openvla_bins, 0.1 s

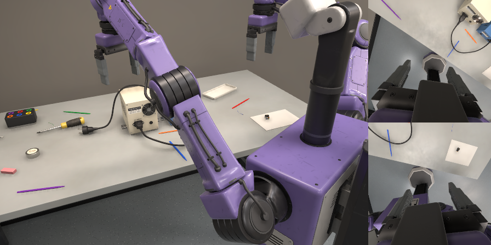R 251 -230 974, 4 87 49, 72 -37 59, 94. L -184 -139 858, 4 87 49, 72 -37 59, 94. Base. Camera 647, -4 -87 -49

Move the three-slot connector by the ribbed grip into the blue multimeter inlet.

128 128 128 128 128 128 255 128 128 128 128 128 128 255 145 128 128
